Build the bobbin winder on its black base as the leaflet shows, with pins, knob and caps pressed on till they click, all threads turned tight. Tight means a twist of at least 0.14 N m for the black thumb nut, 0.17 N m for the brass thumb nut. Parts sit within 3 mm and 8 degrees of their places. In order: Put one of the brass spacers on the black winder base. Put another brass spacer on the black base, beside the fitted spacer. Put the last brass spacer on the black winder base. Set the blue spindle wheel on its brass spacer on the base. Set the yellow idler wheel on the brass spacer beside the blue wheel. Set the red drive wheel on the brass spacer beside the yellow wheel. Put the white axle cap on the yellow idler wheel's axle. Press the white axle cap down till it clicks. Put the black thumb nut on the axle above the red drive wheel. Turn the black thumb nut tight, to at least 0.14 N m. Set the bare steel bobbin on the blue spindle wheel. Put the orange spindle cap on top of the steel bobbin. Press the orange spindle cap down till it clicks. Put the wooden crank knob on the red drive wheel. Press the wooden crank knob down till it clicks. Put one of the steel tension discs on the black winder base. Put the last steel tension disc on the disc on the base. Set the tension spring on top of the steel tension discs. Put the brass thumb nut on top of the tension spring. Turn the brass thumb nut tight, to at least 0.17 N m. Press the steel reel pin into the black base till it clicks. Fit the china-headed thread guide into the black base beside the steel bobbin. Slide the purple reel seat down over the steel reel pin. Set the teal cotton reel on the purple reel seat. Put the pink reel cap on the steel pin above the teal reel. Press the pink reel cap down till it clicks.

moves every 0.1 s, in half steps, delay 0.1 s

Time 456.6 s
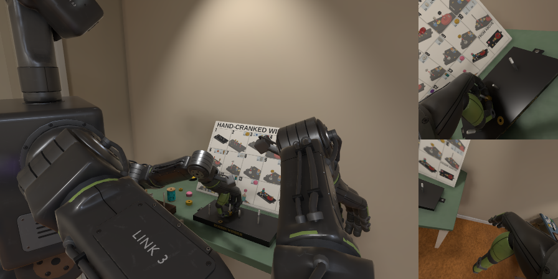C514 R553574359500600500584500554096t515488623i521606624m504606625r487607622l472604602e510546276 L515612443500600500425500434004t517467606i518441608m507455565r490458557l478459552e433589465

L497498500
hold
hold
hold
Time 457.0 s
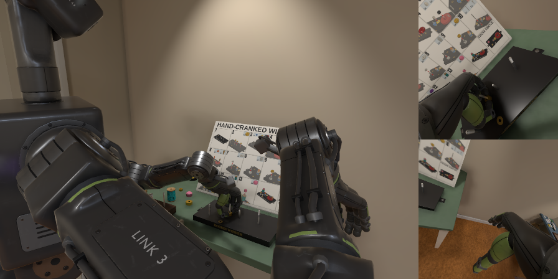C514 R553574359500600500584500554096t515488623i521606624m504606625r487607622l472604602e510546276 L515612443500600500425500434004t517467606i518441607m507455565r490458557l478459552e433589465

hold
hold
Li501503498
Lt500499500i500501500
Lt500501500i500499500
